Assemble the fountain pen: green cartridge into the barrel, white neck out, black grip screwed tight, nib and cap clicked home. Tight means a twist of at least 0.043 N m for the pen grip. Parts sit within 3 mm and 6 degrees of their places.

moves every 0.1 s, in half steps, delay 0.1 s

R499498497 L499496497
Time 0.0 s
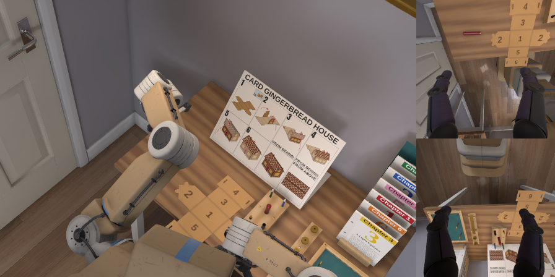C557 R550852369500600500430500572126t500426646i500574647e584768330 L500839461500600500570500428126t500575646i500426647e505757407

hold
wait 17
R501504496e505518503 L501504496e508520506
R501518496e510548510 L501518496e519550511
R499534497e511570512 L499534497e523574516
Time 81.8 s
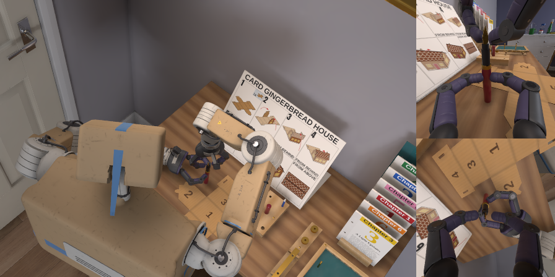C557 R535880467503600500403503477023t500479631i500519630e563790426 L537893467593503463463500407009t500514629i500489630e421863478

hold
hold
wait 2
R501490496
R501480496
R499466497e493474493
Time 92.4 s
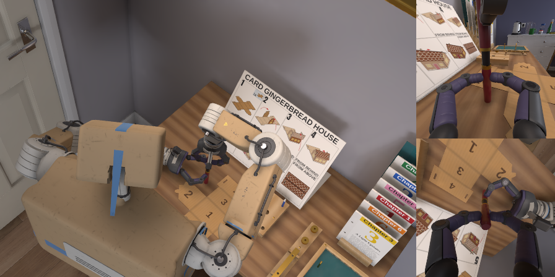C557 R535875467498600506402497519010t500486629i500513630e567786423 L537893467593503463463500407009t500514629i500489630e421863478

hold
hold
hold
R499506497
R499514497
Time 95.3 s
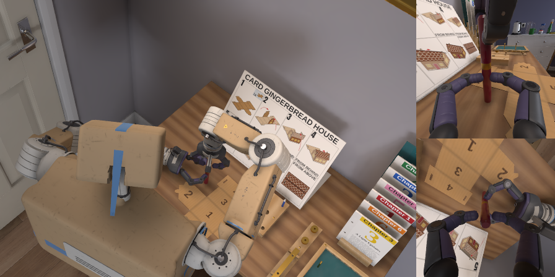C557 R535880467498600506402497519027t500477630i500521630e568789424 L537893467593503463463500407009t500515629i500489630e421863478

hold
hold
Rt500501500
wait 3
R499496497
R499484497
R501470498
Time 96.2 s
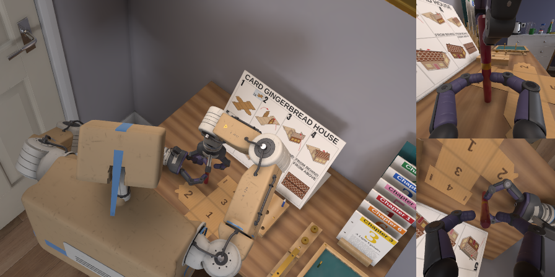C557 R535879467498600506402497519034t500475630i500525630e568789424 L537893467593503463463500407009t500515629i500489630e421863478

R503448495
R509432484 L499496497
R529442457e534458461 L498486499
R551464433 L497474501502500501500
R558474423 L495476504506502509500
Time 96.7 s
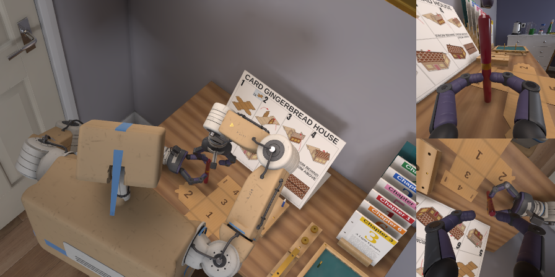C557 R539866461498600507402497519034t500475630i500525630e571780418 L536892467593503463463500407009t500515629i500489630e420863479

R554480428 L490486508512506518500
R538486448 L484494513517508524500e496448541
R523492467 L480498518521508529500
R509496484 L478500519520508531500
R502496494 L479500517520510531500
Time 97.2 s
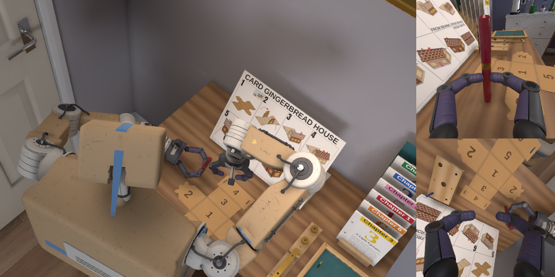C557 R550862447498600507402497519034t500475630i500525630e586777404 L533890471588528461458505409009t500515629i500489630e418853487

L479500517522510532500
L480500518523510533500
L481500516522508532500
L481500514522508532500
L481500514522510532500
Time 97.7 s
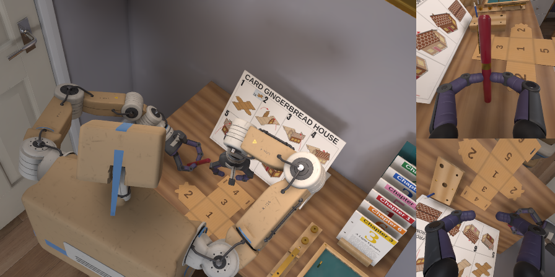C557 R550862447498600506402497519034t500475630i500525630e586777404 L527892476572559463449509415009t500515630i500489630e422838495

L483502515522510532500e548440508
L485502514522508532500e554442503
L485502514522508532500e558448496
L485502511522508532500e558452489
L485504511522510532500e563456483
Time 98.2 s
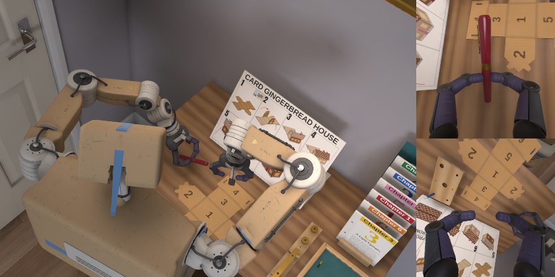C557 R550862447498600506402497519034t500475630i500525630e586777404 L522894481548584473439509421009t500515630i500489630e433823497

L482510512522510532500e566462478
L481514514522508532500
L480520515523508530500
L479526517523508530500
L481530514521508529500
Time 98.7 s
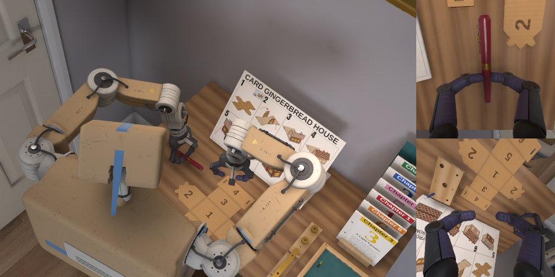C557 R550862447498600506402497519034t500475630i500525630e586777404 L516900485519598488430505428009t500515630i500489630e450814491

L483528510520508528500
L488522506516506523500
L493518503511504515500
L496518499
L494516498
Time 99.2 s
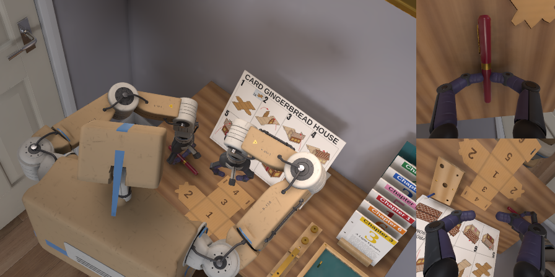C557 R551862447498600506402497519034t500475630i500525630e586777404 L513907488498600502426500433009t500515630i500489630e465815480

L494510498
hold
hold
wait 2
R496498499
hold
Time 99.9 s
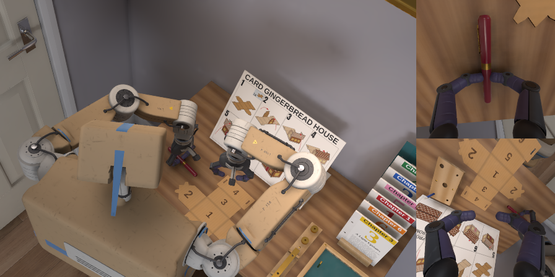C557 R551862447498600506402497519034t500475630i500525630e586777404 L512909489498600502426500433009t500515630i500489630e465816480

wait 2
Lt500493497i500512493
Lt500500499i500501500
L498498499t500502500i500498500
L498498499t500504500i500496500
Lt500509500i500488500
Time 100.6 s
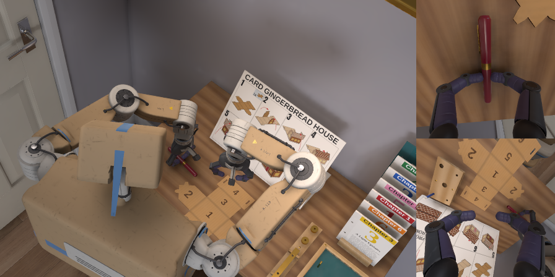C557 R550862447498600506402497519034t500475630i500525630e586777404 L512909489498600502426500433011t500516630i500488630e465816480

Lt500514500i500484500
Lt500509500i500488500
Lt500503500i500494500
Lt500498500i500499500
hold
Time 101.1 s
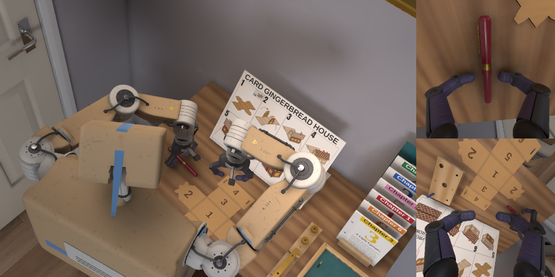C557 R550862447498600506402497519034t500475630i500525630e586777404 L513909489498600502426500433038t500529630i500474630e465817480

hold
hold
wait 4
L497492498
L497482498
L496466499
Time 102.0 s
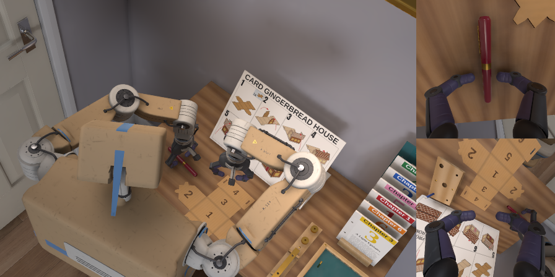C557 R550862447498600506402497519034t500475630i500525630e586777404 L513908488498600502426500433036t500527630i500474630e465816480

L496446499
L497432498
L498430496e498448496
L497440498e501448496
L496460499e501464496
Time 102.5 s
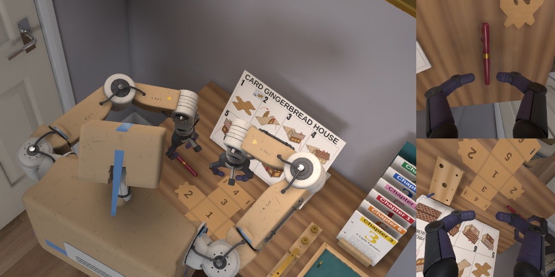C557 R550862447498600506402497519034t500475630i500525630e586777404 L513893489499600502426501433036t500526630i500474630e463806481

L496478499e502488497
Le503498495
L498496499
hold
hold
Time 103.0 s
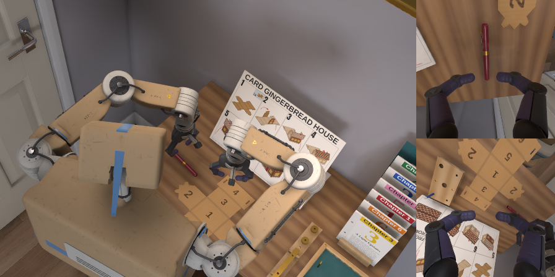C557 R550862447498600506402497519034t500475630i500525630e586778404 L513889489498600502426500432036t500526630i500474630e463801481

hold
hold
hold
hold
hold
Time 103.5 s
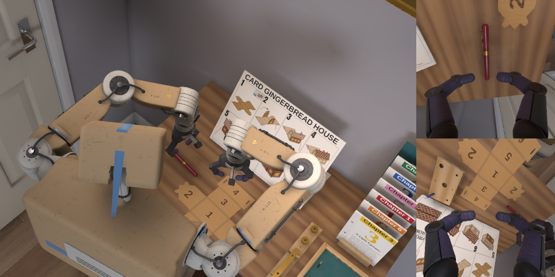C557 R550862447498600506402497519034t500475630i500525630e586777404 L513889489498600502426500433036t500526630i500474630e463801481

hold
hold
hold
hold
hold
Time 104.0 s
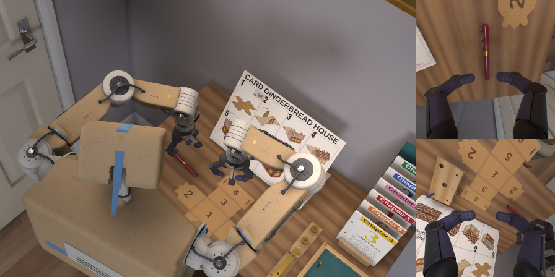C557 R550862447498600506402497519034t500475630i500525630e586777404 L513889488498600502426500433036t500526630i500474630e463801481

done
